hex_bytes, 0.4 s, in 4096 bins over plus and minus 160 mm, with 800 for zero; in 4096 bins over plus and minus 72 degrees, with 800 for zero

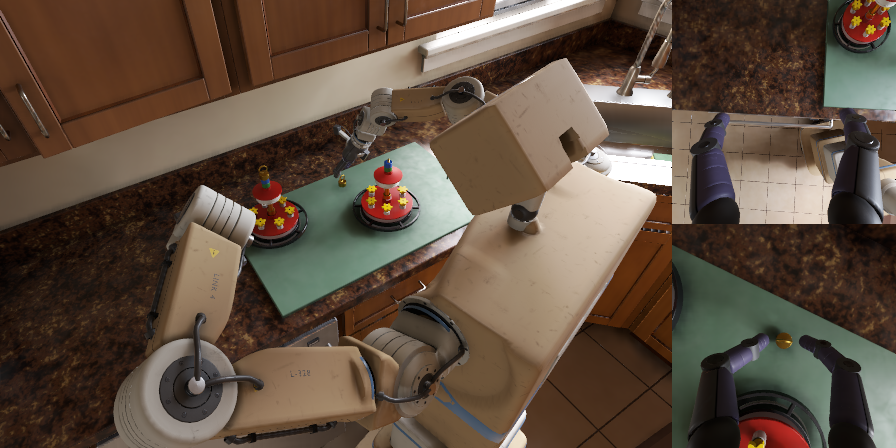R -18 842 1089, -37 89 28, 59 -1 81, 35, tips 0 -26 146, 0 26 147. L -265 623 495, -28 88 38, 81 0 58, 126, tips 0 75 146, 0 -74 147. Base. Camera 917, -3 70 71, 100 4 0

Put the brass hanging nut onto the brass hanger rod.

7F580680C800800800B8D800800800800800800800800800800800800000800800800800800800800800800
